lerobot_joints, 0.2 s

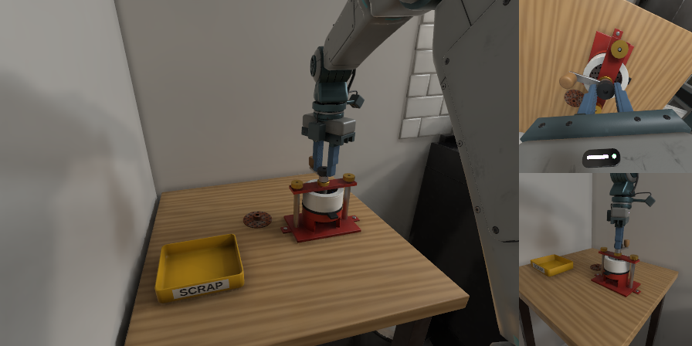R joints 11 33 1 80 0 67 55, 625 -105 158, 0 0 -100, -91 -42 0, 29. Torso joints 453. Camera 93 159 407, 90 -18 -41, -22 -98 -4
{"j1.pos": 11.4, "j2.pos": 32.7, "j3.pos": 1.2, "j4.pos": 80.2, "j5.pos": -0.4, "j6.pos": 66.9, "j7.pos": 55.0, "grip.pos": 26, "t1.pos": 453.1}

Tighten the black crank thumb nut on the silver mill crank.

{"j1.pos": 6.8, "j2.pos": 33.0, "j3.pos": -5.8, "j4.pos": 80.1, "j5.pos": 3.4, "j6.pos": 67.3, "j7.pos": 82.2, "grip.pos": 19, "t1.pos": 453.0}
